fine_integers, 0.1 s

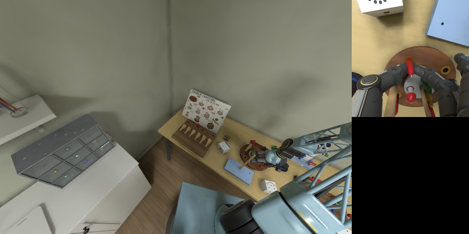R 510 -326 873, 3 7 -100, 20 98 7, 8, tips 0 -16 175, 30 95 176, 0 15 178, -30 95 176. Base. Camera 16 223 1759, 66 17 -73, 25 -97 0
51029,-32607,87267,3103,30962,1075,763,0,-1624,17524,3034,9487,17648,0,1469,17763,-3034,9483,17607,0,0,0

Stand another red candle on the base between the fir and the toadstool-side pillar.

51012,-32603,86974,3096,30970,1093,750,0,-1720,17522,3034,9594,17645,0,1529,17815,-3034,9505,17626,-1,0,-2
